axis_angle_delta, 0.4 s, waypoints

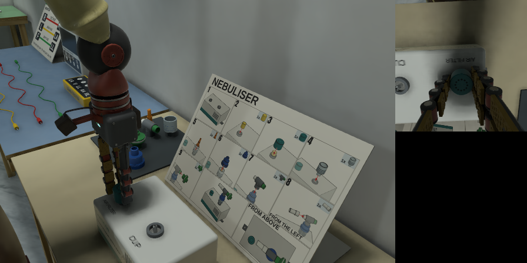R 391 -16 124, 0 1 -100, 0 100 1, 34. Camera 198 -529 550, 52 70 -49, 81 -59 1

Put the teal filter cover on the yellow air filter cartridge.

position: 0.0 0.0 -1.6; rotation: -0.95 0.20 -0.24 0.5; gripper: 0.0
